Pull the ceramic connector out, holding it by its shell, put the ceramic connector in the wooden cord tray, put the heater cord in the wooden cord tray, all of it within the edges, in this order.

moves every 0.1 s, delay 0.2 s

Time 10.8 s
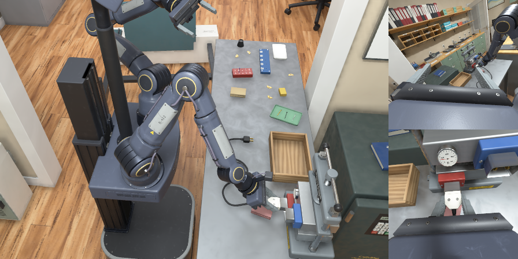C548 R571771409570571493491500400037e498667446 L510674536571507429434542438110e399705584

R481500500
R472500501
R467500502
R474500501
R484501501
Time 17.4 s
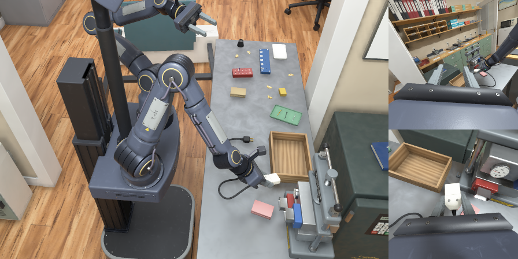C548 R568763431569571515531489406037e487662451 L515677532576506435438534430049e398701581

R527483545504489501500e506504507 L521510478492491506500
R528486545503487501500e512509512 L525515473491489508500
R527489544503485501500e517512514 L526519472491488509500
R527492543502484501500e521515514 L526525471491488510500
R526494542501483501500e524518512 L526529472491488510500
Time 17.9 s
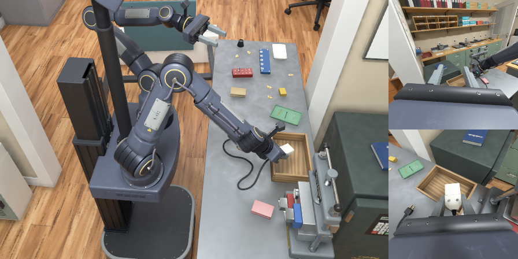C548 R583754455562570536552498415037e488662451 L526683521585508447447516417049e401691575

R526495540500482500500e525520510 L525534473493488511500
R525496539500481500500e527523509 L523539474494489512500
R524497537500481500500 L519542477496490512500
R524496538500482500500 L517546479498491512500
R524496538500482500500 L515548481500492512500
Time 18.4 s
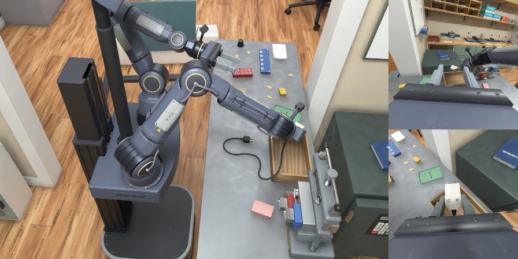C548 R597752478544571555578500437037e501673458 L541702507592521466466494406049e418668562

R523496537499481499500 L512550484500493512500
R519500528499482498500 L509550487501494512500
R513504518499483498500 L506550489503496512500e599506521
R505510504499484497500 L505553491504496512500e596516510
R498516492499485496500 L503554492505497512500e587522498
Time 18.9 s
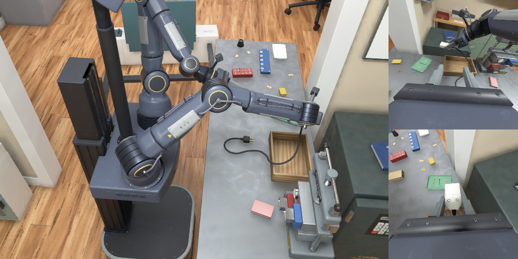C548 R610752496524572565594499467037e517691459 L548730499588542479482488402049e457656561

R493519483499486496500 L501554494506498511500e575526491
R491520479498485495500 L500555496506498511500e567529487
R491522478498485495500 L499551497506498511500e555529486
R491521478498487496500 L498545499506499510500e543526487
R492516482498490497500 L497535500504500508500
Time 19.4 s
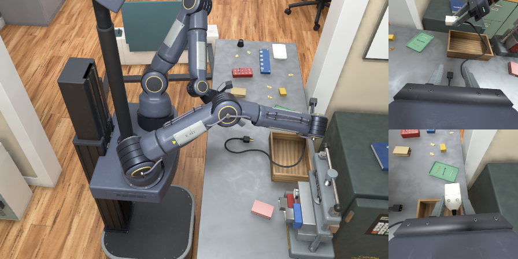C548 R608762490510573567599490496037e525701454 L550760496577562488489495401049e502668561

R494510489498493497500 L497522500503500505500
R496505494499496498500 L498510500
L499503500
hold
hold
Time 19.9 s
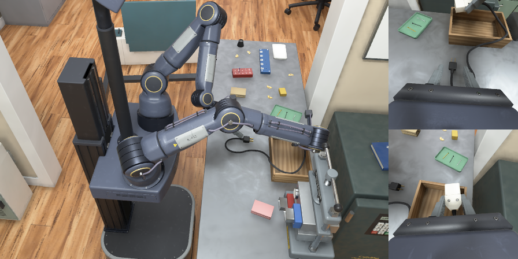C548 R606769483504575567598486510037e527704450 L549774496571571493490500401049e516678556

hold
hold
L498499499
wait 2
L499499500
hold
R499499500 L500500500
R497503500500499500500 L503505499
R494509499500498501500 L507512499500501500500
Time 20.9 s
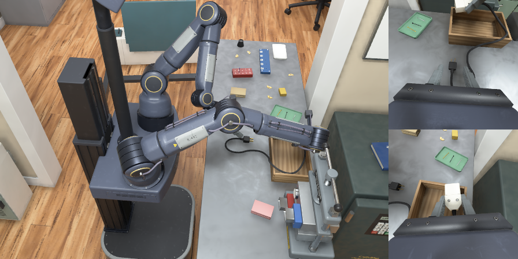C548 R606769483504575566598486510037e527704450 L549773496571571493490500401049e516678556

R491516498500497501500 L511519499
R489520498500497501500 L513523499
R491520498500497501500e504511503 L512520499
R494518498499497501500 L509514499
R496515499500497501500 L504507499
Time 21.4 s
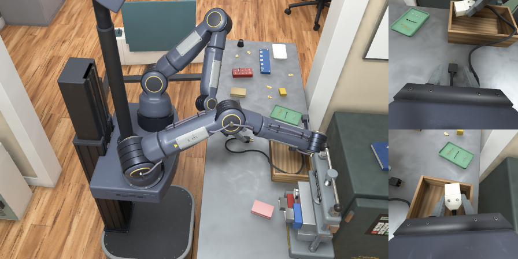C548 R602776483500575567598487514037e528706450 L554782495570571492489500401049e523685555

R497512500500498500500
R498507499
hold
hold
R499499500500500500510 L499500500500500500460
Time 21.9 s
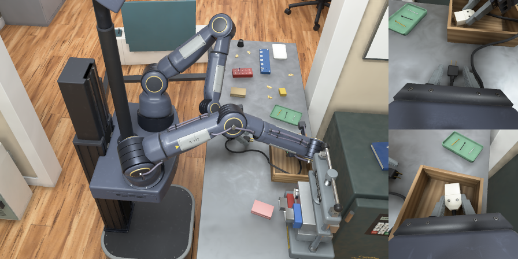C548 R601783483497575566598488518037e530710451 L557785495570571492489500401049e526689554

R499499500500500500507 L499500500500500500460
L499500499500500500460
L499499499500500500460
L499499500500500500469
hold
hold
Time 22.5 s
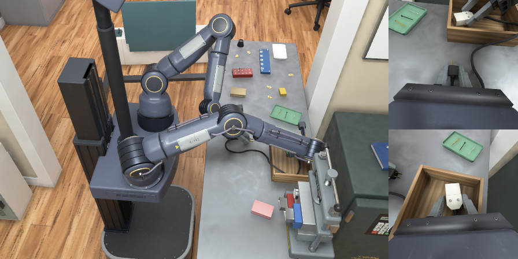C548 R601784483497575566598488518044e530711450 L557786495570571492489500401025e526689554

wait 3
R498491499
R497481499
R496471500500504501500
R494465501500510502500 L499498499
R491461500500514503500 L501491499
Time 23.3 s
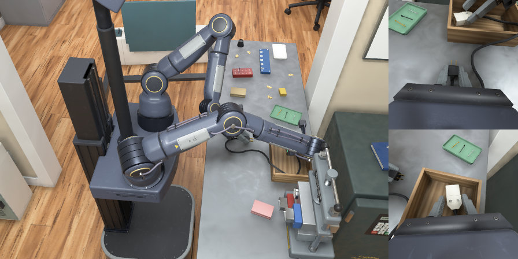C548 R601780482497575566598488518044e529708450 L557786495570571492489500401025e526689554

R488461496501517504500e477461508 L503483499
R481467487503518503500e473460504 L505471499
R474474479504518502500 L508461499
R468479471505517502500 L511454498500502500500
R464481466506517502500 L515449498499504500500
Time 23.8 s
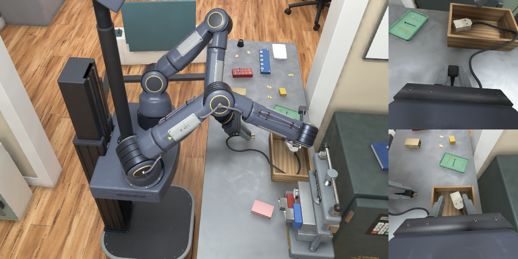C548 R595760480511574567599493491044e517687453 L559778495570571492489500401025e521683556

R463484465506516501500 L519451498499507499500
R463486463506516500500e466470480 L524453498498510499500e468485516
R465488463506516499500e467475479 L528456497498514499500
R466490462506515498500e468478474 L531457497498517498500
R467492460507514496500e468482470 L532458496498518497500
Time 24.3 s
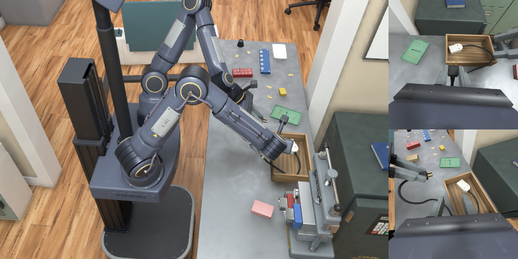C548 R576751462532566568591498459044e497666444 L568753494569570484479498402025e500668563

R467492459507514495500e468486468 L533457496497518497500
R470493462506513496500 L534461496498518497500
R473494466505512497500 L536464497498518497500
R479496474504509497500 L541470497499519497500
R487497483503505498500 L544478498500518496500
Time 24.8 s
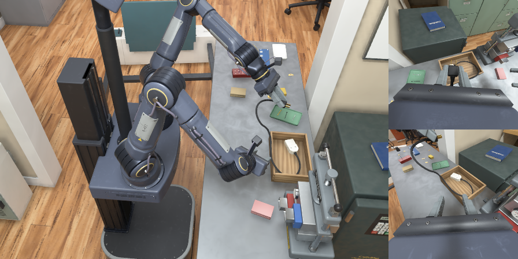C548 R559746441555554563576499435044e479657427 L587730492563567459449496414025e499672572

R493498491501503499500 L549486498501516496500
R497499497500501500500 L550493497501515496500
L549499494502515495500
L545503490502514495500
L534509479501515495500
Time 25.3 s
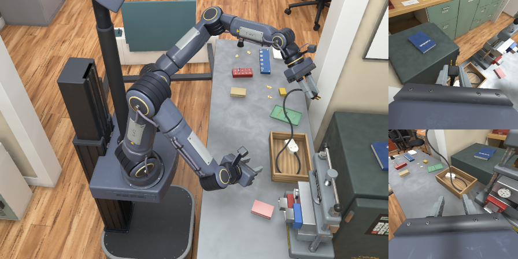C548 R552745432563550560569500428044e471655420 L612719490549564440423499436025e522696573

L522516466501516495500
L507521458500516496500
L495523453499515497500
R499499501 L488524455499514498500
L485526459500514498500
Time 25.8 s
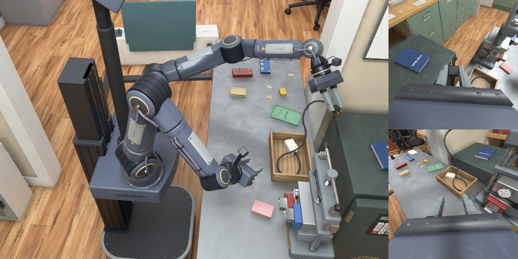C548 R552745432563550560569500428044e471655420 L628727476534561428408506462025e539712549

L482531466500513499500
L479535475501512500500
L476538486503511501500
L475537495504510501500
L474537499504509502500
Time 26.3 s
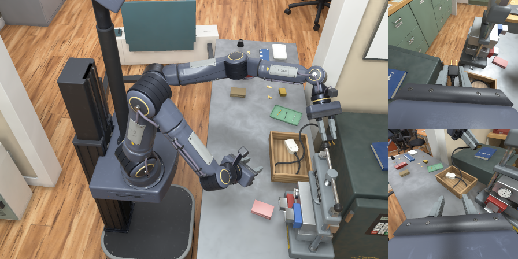C548 R552745432563550560569500428044e471655420 L620744455515561422401508487025e543723538

L476534501503508502500
L482526501503506501500
L486519500502504501500
L492508500
L497502501
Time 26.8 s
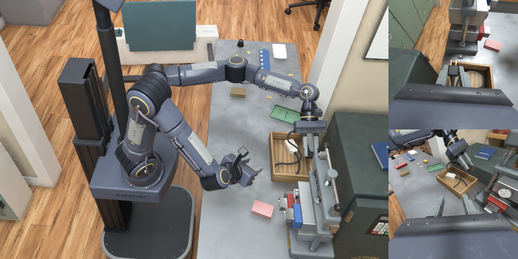C548 R552745433563550560569500428044e471655420 L608763454502566425400506503025e543731544

hold
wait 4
R498499501
hold
hold
hold
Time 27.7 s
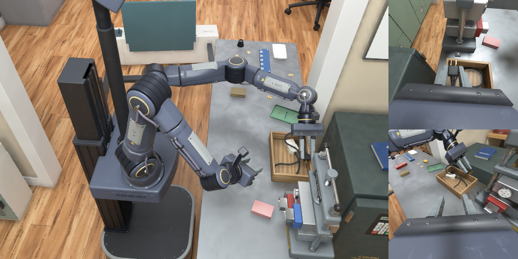C548 R552745433563550560569500428044e471655420 L606765454500566425400505504025e543732544

L495505501500500501500
L490513503
L485520505500499502500
L482524508500499503500
L482524512501498503500
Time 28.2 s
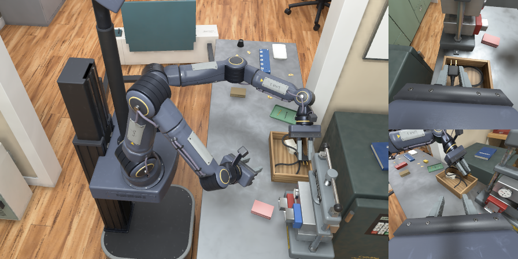C548 R552745433563550560569500428044e471655420 L603769455500567425400504504025e543734547

L482522516503498504500
L485516517504498504500
L489511514504498503500
L494505507
hold
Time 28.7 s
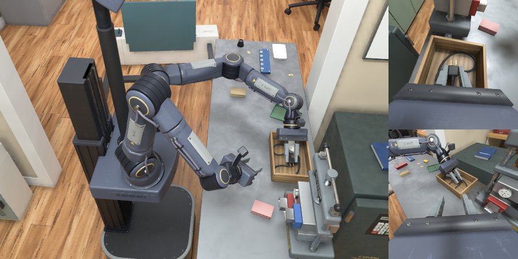C548 R552745433563550560569500428044e471655420 L595781462498570428400497500025e540738558

L499500500
hold
L499499500501500500513
hold
hold
hold
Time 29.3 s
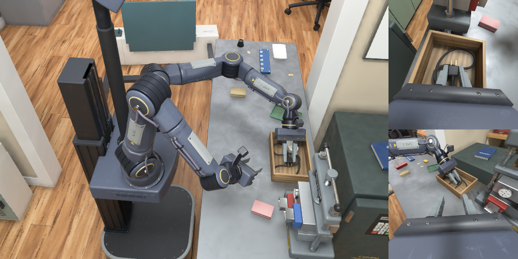C548 R552745433563550560569500428044e471655420 L594782463498571430400496499025e540737560

hold
hold
hold
hold
L499492501
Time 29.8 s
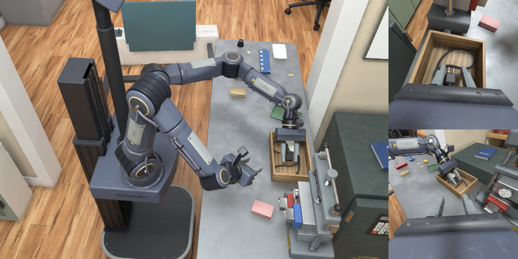C548 R552745433563550560569500428044e471655420 L594782463498571430400496499038e540737559

L499482502
L499469502499500500500
L498462505499499500500
L496457514499496499500e492473516
L492459525499494499500
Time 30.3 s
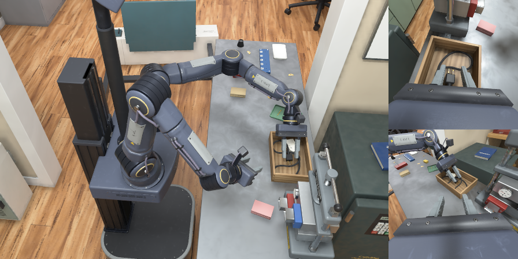C548 R552745433563550560569500428044e471655420 L594775464498571429400496499038e539733560

L490465537498492498500
L489474542497490498500
L488479541498490499500
L489482537498491499500
L491486528498493499500
